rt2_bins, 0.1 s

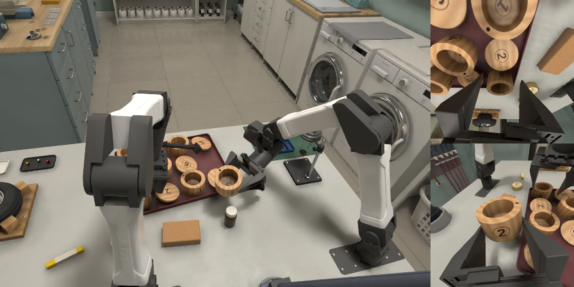R 294 27 111, -43 82 -38, 87 49 8, 74. L 359 219 80, -7 25 -96, -100 2 8, 75. Camera -159 224 690, 71 -22 -67, -24 -97 6

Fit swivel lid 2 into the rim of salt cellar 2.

0 128 128 128 128 128 128 23 129 128 125 126 129 124 0
